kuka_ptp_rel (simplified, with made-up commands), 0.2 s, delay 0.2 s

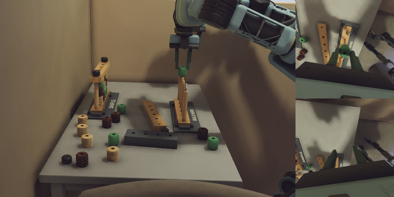R joints 138 3 -100 55 -70 93 -89, 606 -20 221, 0 1 -100, -65 -76 -1, 50. L joints -30 141 64 97 112 -82 -7, 528 218 187, 0 0 -100, -86 -52 0, 34. Torso joints 369. Base. Camera -85 1475 504, 50 -81 -31, -85 -53 3

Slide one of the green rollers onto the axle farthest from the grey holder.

R: PTP_REL {A1 0.14, A2 0.11, A3 0.05, A4 0.20, A5 0.03, A6 0.03, A7 0.10}
L: PTP_REL {A1 -2.51, A2 -0.10, A3 -1.11, A4 1.07, A5 -2.45, A6 2.89, A7 1.03}
L: GRIP(21.9)
